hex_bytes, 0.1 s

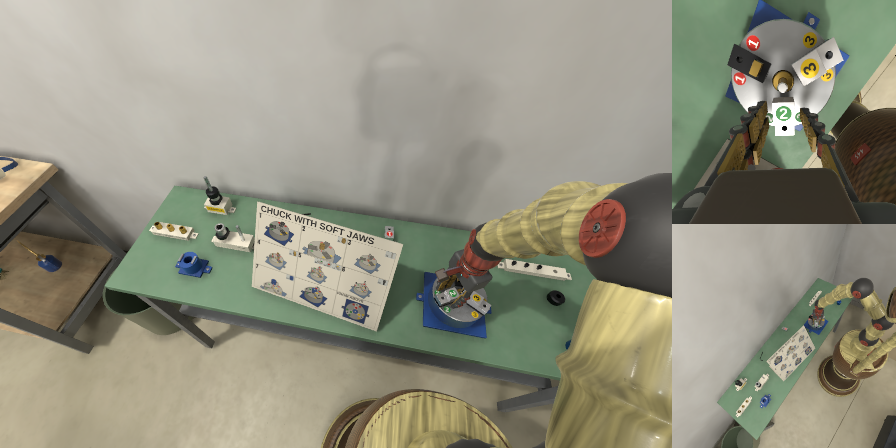R 325 812 346, 0 100 1, 32 1 -95, 48. Base. Camera 922, 0 81 59, 100 0 0

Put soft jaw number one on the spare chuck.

7FE7FC7ED800800800A37800800800
